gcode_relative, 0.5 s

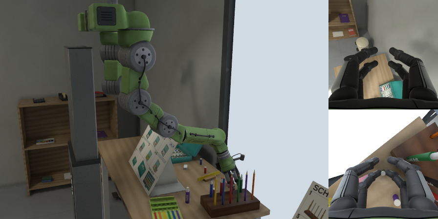R 565 -203 802, 34 -25 -91, -59 -81 0, 17, tips 18 -16 147, 18 17 147, -18 12 148, -18 -12 148. L 379 621 1322, 42 61 -67, 90 -35 25, 25, tips 18 21 147, 18 -20 147, -18 -20 147, -18 20 147. Base. Camera -227 -1258 1489, 36 90 -24, 93 -37 0

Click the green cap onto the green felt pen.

T1 G91 G1 X-0.1 Y-0.3 Z25.1 A0.0 B0.0 C0.0 S16.9
T1 M100 (middle) 0.0 -1.2 0.2
T1 M100 (ring) 0.0 1.2 0.2
T2 G91 G1 X0.0 Y0.0 Z0.0 A0.0 B0.0 C0.0 S25.1
